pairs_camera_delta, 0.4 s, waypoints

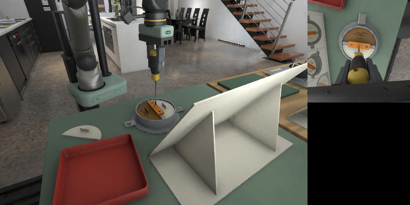R 5 -121 532, 1 85 53, -61 -41 68, 33. Base. Camera 388, -1 -85 -52

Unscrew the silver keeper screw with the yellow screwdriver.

position x=-1 y=-1 z=+0 rotation rx=+0.3 ry=+46.0 rz=+28.9 grip=-10
